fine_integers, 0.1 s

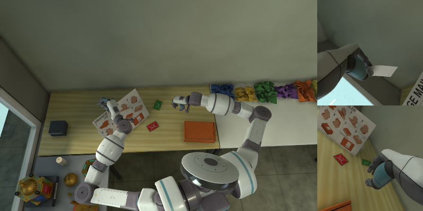R 676 -144 1004, -2 1 -100, 86 51 -1, 24, tips 22 36 153, 30 81 155, 6 80 155. L 791 380 1220, 67 58 -47, -66 16 -74, 0, tips 20 -50 152, 28 -64 155, 6 -66 153. Base. Camera -47 276 2578, 45 -16 -88, -36 -93 -1
67616,-14354,100352,-15443,-27122,53,2426,2152,3582,15347,2988,8056,15467,590,8039,15452,79139,38018,121985,-15493,13605,-1707,0,2044,-4989,15218,2796,-6380,15487,604,-6589,15281,0,0,0

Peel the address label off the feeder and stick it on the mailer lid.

67605,-14428,100345,-15440,-27120,33,2415,2153,3571,15347,2986,8076,15472,592,8015,15459,79120,37922,122016,-15489,13603,-1699,53,2510,-7495,14128,2895,-4240,14529,663,-5854,14911,-1882,-2706,16
